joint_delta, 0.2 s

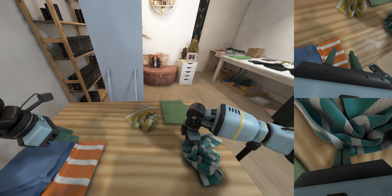R joints 100 45 -83 98 -99 89 149, 499 -237 300, -11 1 -99, -99 10 11, 3. L joints 113 76 -72 132 -88 71 20, 440 259 491, 35 -35 -87, -61 -79 8, 40. Torso joints 385. Base. Head -3 34. Camera 210 -4 805, 82 -4 -57, -5 -100 0

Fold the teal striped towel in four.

R510507503525496506489497 B500500500
